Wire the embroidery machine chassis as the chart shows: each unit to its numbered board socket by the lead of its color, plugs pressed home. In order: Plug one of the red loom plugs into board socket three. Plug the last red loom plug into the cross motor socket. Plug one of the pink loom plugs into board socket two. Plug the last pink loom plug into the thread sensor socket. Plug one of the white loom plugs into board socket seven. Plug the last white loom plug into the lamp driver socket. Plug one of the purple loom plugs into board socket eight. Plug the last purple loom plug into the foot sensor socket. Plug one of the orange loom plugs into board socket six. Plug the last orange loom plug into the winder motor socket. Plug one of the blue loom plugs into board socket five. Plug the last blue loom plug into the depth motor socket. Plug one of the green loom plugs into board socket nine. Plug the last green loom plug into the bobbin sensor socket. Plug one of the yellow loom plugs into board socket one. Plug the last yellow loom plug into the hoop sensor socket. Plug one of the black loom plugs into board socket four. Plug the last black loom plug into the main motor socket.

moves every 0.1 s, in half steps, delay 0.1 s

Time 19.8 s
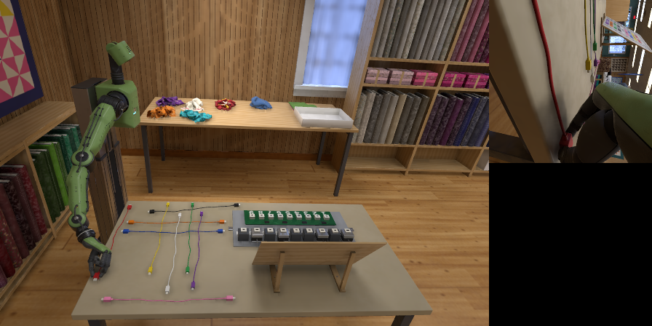C528 R372736447505562421600500506006t515532624i516562625m506544569r490540560e328666540

Rt502518494i503482494m500500497r500501498
Rt502520492i503480492m500500497r500501498
Rt503522492i504477491r500501498
Rt502518494i503481493m500501498
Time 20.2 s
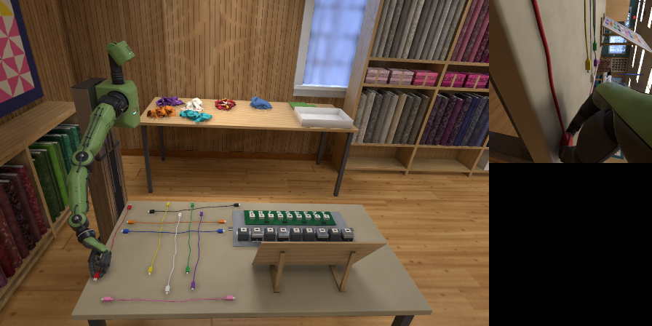C528 R372736447505562421600500506004t515534624i516561625m506544565r490542558e328666540

Rt502515495i502483494r500501499
Rt503518494i500481493r500501499
Rt504520492i503479491
Rt503520493i503480492
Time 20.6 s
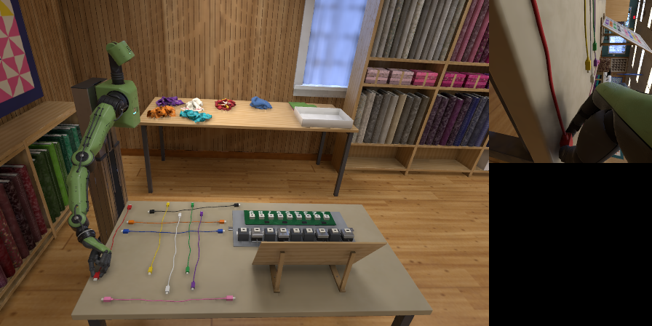C528 R372736447505562421600500506004t515534624i516561625m506545563r490543556e328666540

Rt502517494i502482493
Rt502515495i502484495
Rt502512496i502487496
hold
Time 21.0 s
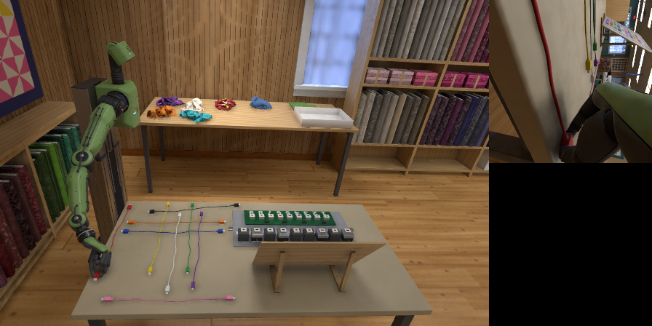C528 R372736447505562421600500506004t515534624i515561625m506545563r490543556e328666540

hold
R497468494504494499500t501508498i501491497m500500499
R500436486509490497500t502509498i502490497
R529416478506494495500t501508498i501492498
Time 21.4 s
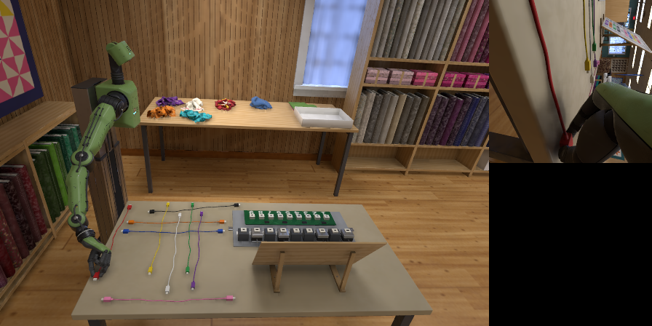C528 R372734447506563422600499508005t515533624i515561625m506545563r490543556e326664539

R559410475502504490500t501505499i501496499m500500501
R579408470495512486500m500500502r500499501
R584406467491516484500t500504499m500499503r500499502
R579404467488520481500t500505498i500495498
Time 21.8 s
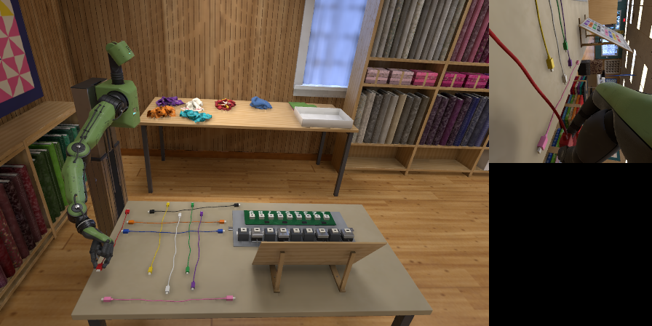C528 R383715441510563423599492506006t515533624i516562626m507545563r490543556e328653534

R575398468486522480500m500500502r500500502
R566392471488524478500
R557386473488526478500t501504499
R547382477489528477500
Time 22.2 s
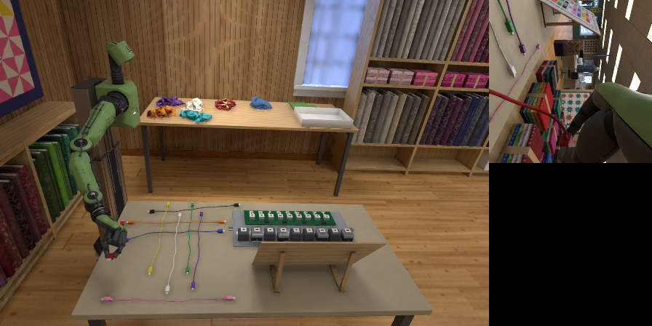C528 R399693434505555417597478491006t515533624i515562625m507544566r490542558e334647532

R536378480489530477500t501506499i501494499
R525374482491530476500t500505499i500496499
R515370486492532474500
R502368493495532474500t500504499i501495499
